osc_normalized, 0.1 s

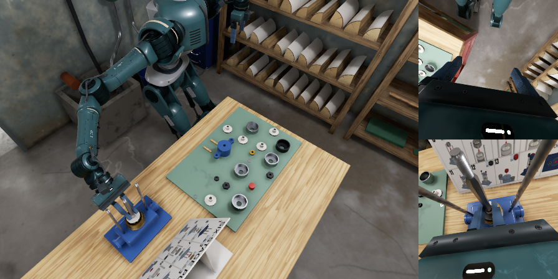R 258 -804 126, 73 -16 -67, -21 -98 1, 16. L 271 98 273, 0 0 -100, 0 100 0, 110. Base. Camera 599 -1000 937, -23 56 -79, 91 41 2

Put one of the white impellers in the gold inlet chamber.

[0.003, -0.004, -0.033, 0.000, 0.000, 0.000, 0.76, 0.000, 0.000, 0.000, 0.000, 0.000, 0.000, -1.00, 0.000, 0.000, 0.000]
